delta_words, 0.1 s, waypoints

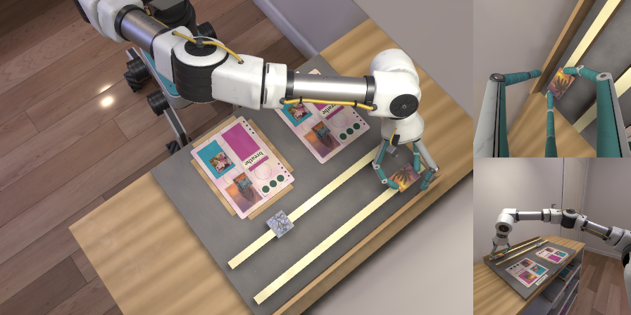R 397 933 255, 37 80 -48, -48 60 63, 57, tips 0 -33 198, 33 14 199, -34 14 199. Base. Camera 997, 0 95 31, 100 0 0

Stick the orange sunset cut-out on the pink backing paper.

R left 1 up 7 tipaway 0 close 14t500500500i493501499m508501499 B500500500
